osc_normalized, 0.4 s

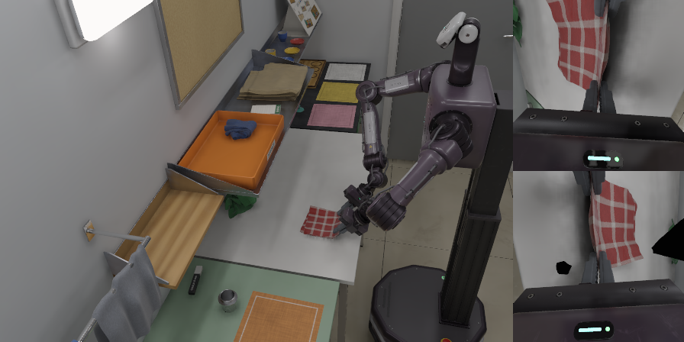R 417 54 26, 64 31 -71, 74 0 67, 3. L 417 161 24, 66 -7 -75, -75 0 -66, 4. Base. Camera 258 1483 1324, 27 -76 -59, -96 -28 -8

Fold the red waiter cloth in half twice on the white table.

[-0.040, -0.003, -0.015, 0.000, 0.000, 0.000, 1.00, -0.037, 0.001, -0.015, 0.000, 0.000, 0.000, 1.00, 0.000, 0.000, 0.000]
